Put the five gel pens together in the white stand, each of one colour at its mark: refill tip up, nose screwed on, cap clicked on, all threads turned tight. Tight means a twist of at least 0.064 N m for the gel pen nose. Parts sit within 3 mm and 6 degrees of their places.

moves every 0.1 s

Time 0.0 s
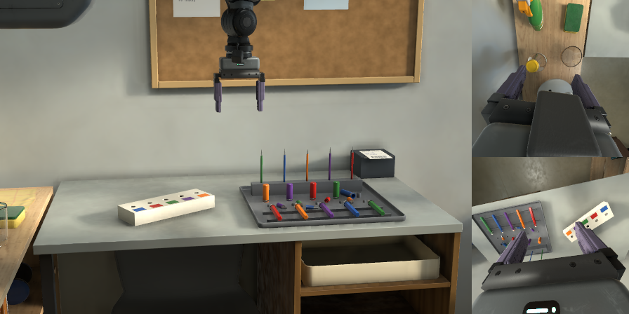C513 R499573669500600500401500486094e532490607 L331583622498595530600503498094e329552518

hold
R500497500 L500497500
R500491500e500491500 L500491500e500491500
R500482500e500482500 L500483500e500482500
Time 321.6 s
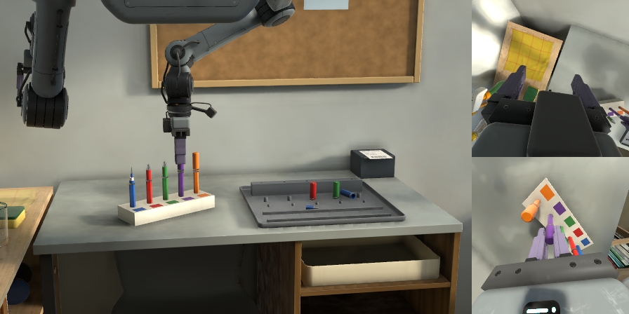C513 R458616708499600500515500401017e522509713 L360570719476590537594512531094e392561620

hold
hold
R500502500
R500505500500500500510
hold
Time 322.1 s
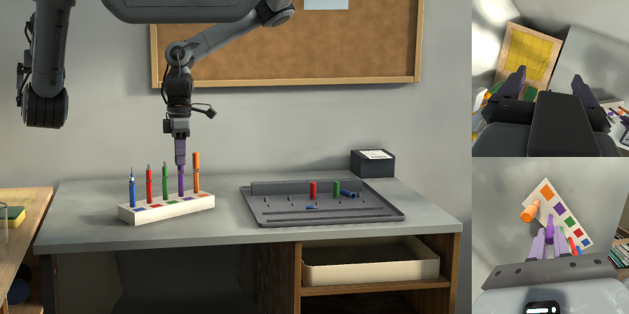C513 R458617708500600500515500401017e522509712 L360570719476590537594512531094e392561620

hold
hold
hold
hold
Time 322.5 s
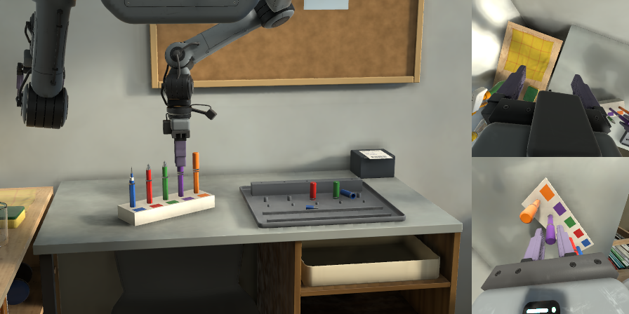C513 R458617708499600500515500401027e522509712 L360570719476590537594512531094e392561620

hold
hold
R500493500
R501485500
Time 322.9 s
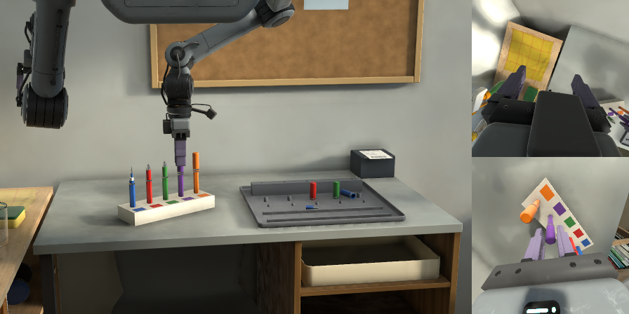C513 R458616708499600500515500401027e522509713 L360570719476590537594512531094e392561620

R505478501
R511477502
R527484506
R543493508e540488502
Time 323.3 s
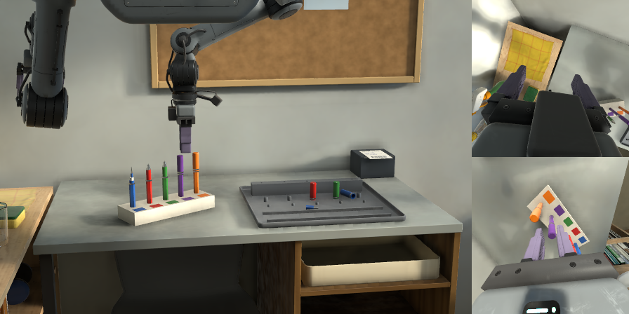C513 R464607710499600500515500401027e530504715 L359570719476590537594512531094e392561620

R554498510e548489498
R556501510e551490494
R557503511e550491490
R558505511e548491487
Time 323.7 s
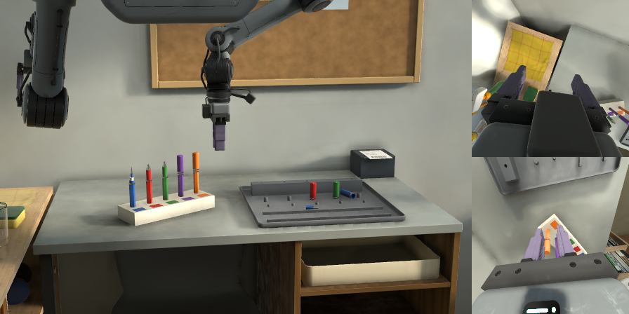C513 R485607714499600500515500401027e551499712 L360570719476590537594512531094e392561620

R557506511
R557507510
R557508511
R557510511500501499500e535493480
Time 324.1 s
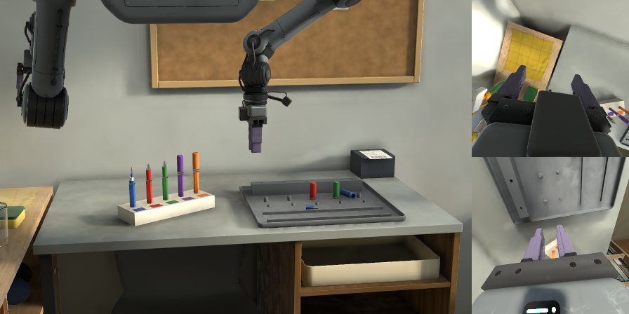C513 R514610719499600500515500401027e571496704 L360570719476590537594512531094e392561620

R556513511e529494481
R555515511e525498481
R551517509e520501483
R546519508e515502486
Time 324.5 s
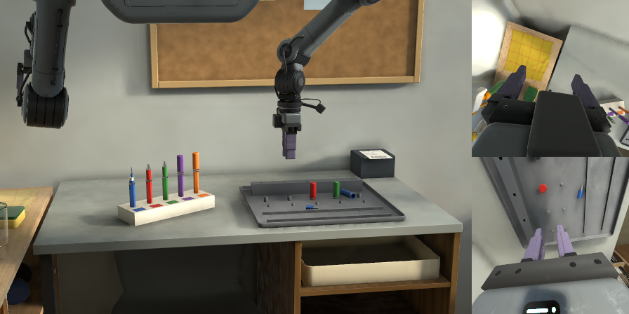C513 R538617724500600499514499401027e582495696 L360570719476590537594512531094e392561620

R538521508e508505491
R531523506e505511492
R521522504e502515493
R514520502
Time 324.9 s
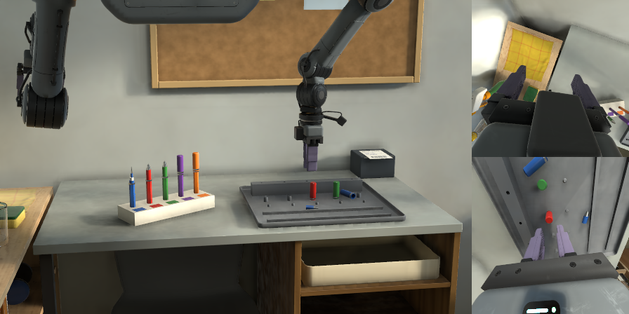C513 R550625726500600499514499401027e585499693 L360570719476590537594512531094e392561620

R507516502
R503512501
R501506500
R500502500
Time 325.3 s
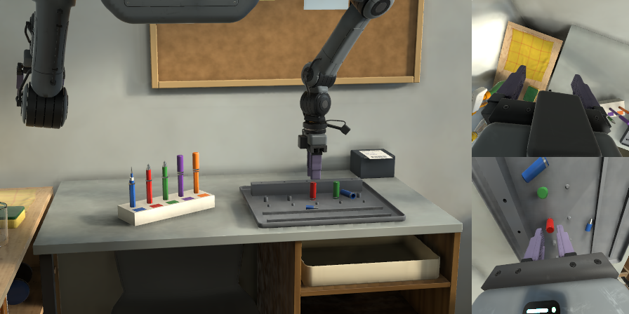C513 R553632727500600500514500401027e583502693 L360570719476590537594512531094e392561620

hold
hold
hold
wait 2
R499506500
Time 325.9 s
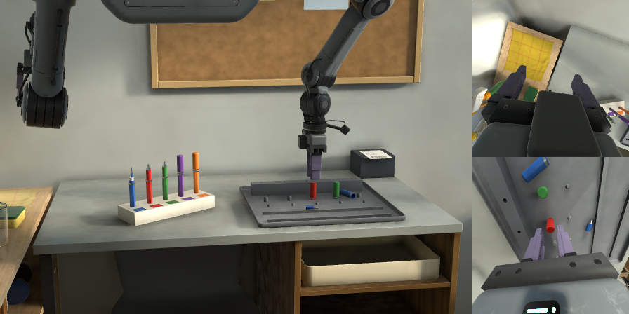C513 R553632727500600500514500401027e583502693 L360570719476590537594512531094e392561620

R498512500
R498517500
R499518500
R500516499
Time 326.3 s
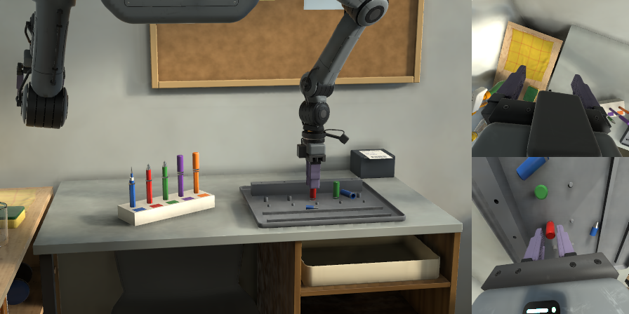C513 R553639727500600500514500401027e579507694 L360570719476590537594512531094e392561620

R500512500
R501507500
R500503500
R500501500
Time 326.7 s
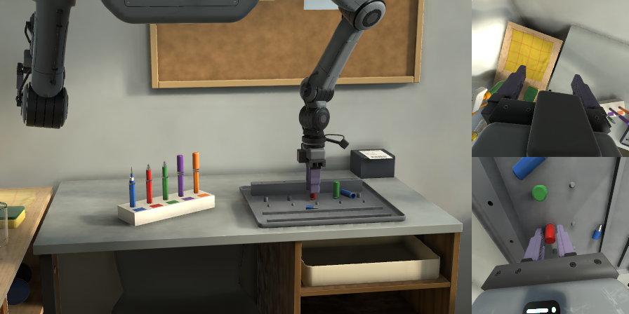C513 R553642727500600500514500401027e578510694 L360570719476590537594512531094e392561620

hold
R500500500500501500473
hold
hold
hold
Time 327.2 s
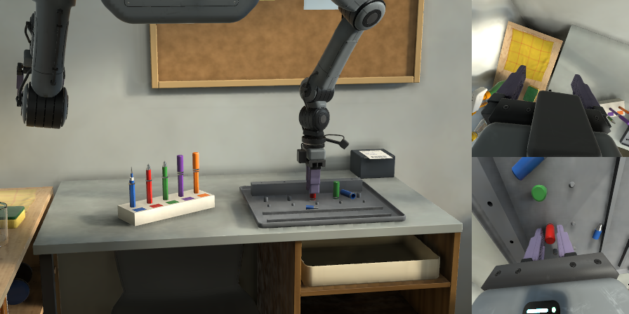C513 R553642727500600500513500401025e578510694 L360570719476590537594512531094e392561620

hold
hold
hold
hold
R500492500
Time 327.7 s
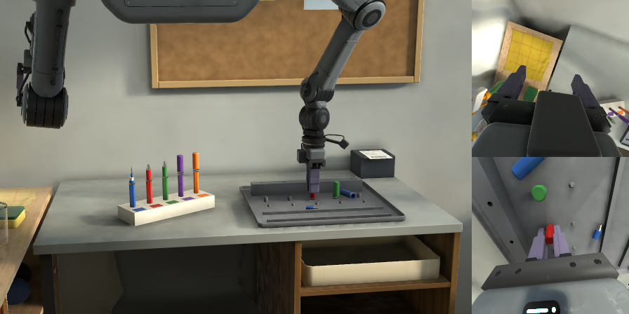C513 R553642727500600500513500401017e578510694 L360570719476590537594512531094e392561620

R499483500
R497474500
R492468498500500501500
R479464494500500502500e512478498
